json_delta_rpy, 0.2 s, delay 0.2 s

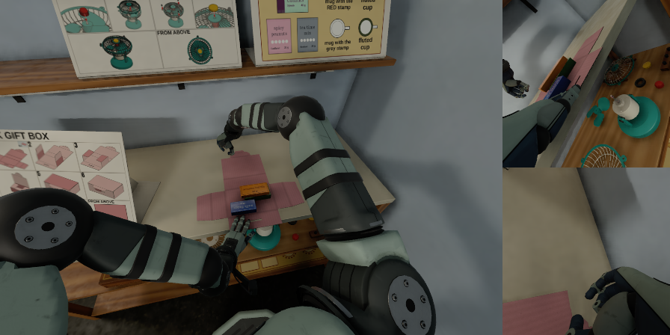R 666 -291 824, -12 -3 -99, 97 21 -13, 15, tips 14 20 91, 14 59 91, 5 36 62, -9 34 55. L 325 -140 750, 9 -11 -99, -67 73 -14, 29, tips 47 -87 63, 23 -124 77, 2 -134 78, -16 -126 77. Base. Head -34 46. Camera 120 -47 1346, 58 -39 -72, -56 -83 0

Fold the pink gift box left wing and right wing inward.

{"left": {"position": {"x": 3.3, "y": -0.6, "z": 0.0}, "grip": 0.17, "middle": {"middle_x": 0.5, "middle_y": 1.9, "middle_z": 1.4}, "ring": {"ring_x": 0.2, "ring_y": 3.3, "ring_z": 2.6}}}
